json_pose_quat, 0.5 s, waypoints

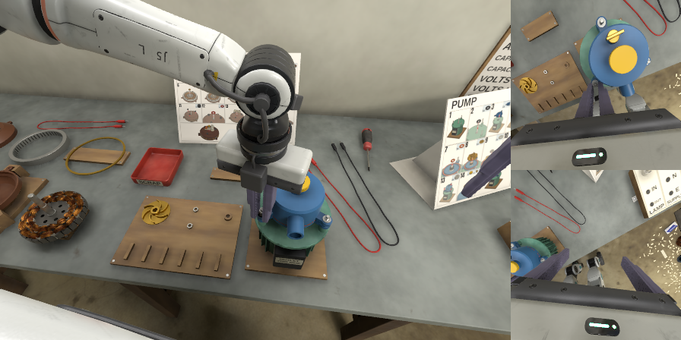R 380 -280 308, 0 0 -100, -50 -86 0, 128. L 374 71 182, 0 0 -100, -13 -99 0, 12. Base. Head 15 48. Camera 146 21 560, 65 17 -74, 26 -97 0
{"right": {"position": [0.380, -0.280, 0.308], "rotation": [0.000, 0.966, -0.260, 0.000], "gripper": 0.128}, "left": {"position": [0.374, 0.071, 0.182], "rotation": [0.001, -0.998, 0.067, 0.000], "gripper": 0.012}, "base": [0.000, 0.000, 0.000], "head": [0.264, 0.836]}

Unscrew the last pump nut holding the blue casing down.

{"right": {"position": [0.379, -0.280, 0.308]}, "left": {"position": [0.375, 0.068, 0.182], "rotation": [0.001, -0.998, -0.056, 0.000], "gripper": 0.027}, "head": [0.266, 0.835]}
